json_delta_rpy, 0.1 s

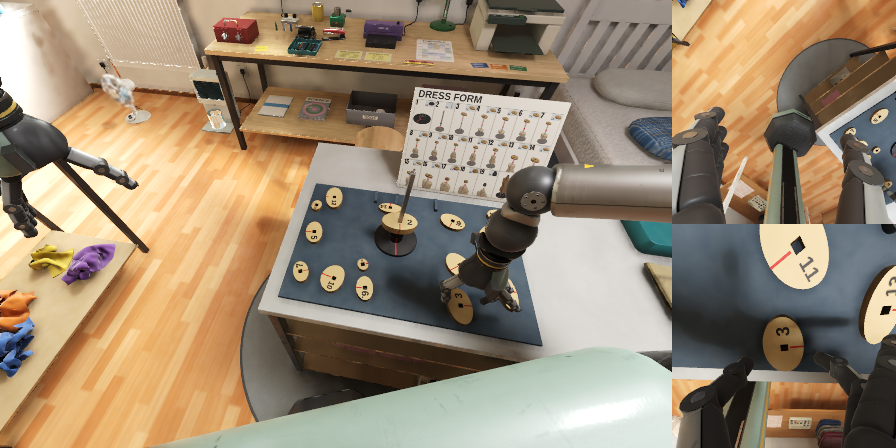R 305 -355 58, -10 3 -99, -25 -97 0, 69, tips 0 -44 145, 23 102 129, 0 43 147, -23 102 129. L 495 343 332, 1 1 -100, 40 -92 0, 126, tips 0 76 145, 23 -74 147, 0 -74 147, -23 -74 147. Base. Camera 97 -14 681, 60 -11 -79, -19 -98 0

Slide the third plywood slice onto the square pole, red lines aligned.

{"right": {"position": {"x": -0.1, "y": 0.0, "z": -4.1}, "grip": 0.54, "thumb": {"thumb_x": 0.0, "thumb_y": 2.2, "thumb_z": 0.0}, "middle": {"middle_x": 0.0, "middle_y": -1.7, "middle_z": 0.0}}}
